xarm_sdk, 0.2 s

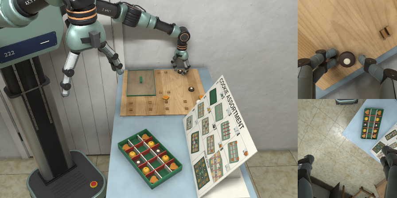R 624 -10 1379, 0 0 -100, 0 100 0, 126, tips 0 -75 146, 12 74 147, -12 74 147. L 232 779 875, 0 -1 -100, -99 -15 0, 41, tips 0 30 145, 12 -29 146, -12 -28 147. Base. Camera 1111 -264 1741, -58 52 -63, 67 74 0
right.set_servo_cartesian([623.8, -10.4, 1378.7, -179.9, 0.0, -180.0])
right.set_gripper_position(850)
right.move_thumb(0.0, -74.9, 145.6)
right.move_index(11.5, 73.7, 146.7)
right.move_middle(-11.5, 73.7, 146.7)
left.set_servo_cartesian([232.4, 779.1, 875.1, 179.8, -0.4, -81.4])
left.set_gripper_position(277)
left.move_thumb(0.0, 29.7, 145.4)
left.move_index(11.5, -28.6, 146.4)
left.move_middle(-11.5, -28.3, 146.5)
base.move(0.0, 0.0, 0.0)

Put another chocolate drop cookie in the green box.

right.set_servo_cartesian([623.5, -10.2, 1378.9, -179.9, -0.1, -180.0])
right.move_index(11.5, 73.6, 146.8)
right.move_middle(-11.5, 73.6, 146.8)
left.set_servo_cartesian([232.6, 779.7, 874.5, 179.8, -0.1, -81.4])
left.set_gripper_position(273)
left.move_thumb(0.0, 28.9, 145.4)
left.move_index(11.5, -28.0, 146.0)
left.move_middle(-11.5, -27.3, 146.5)
base.move(0.0, 0.1, 0.0)
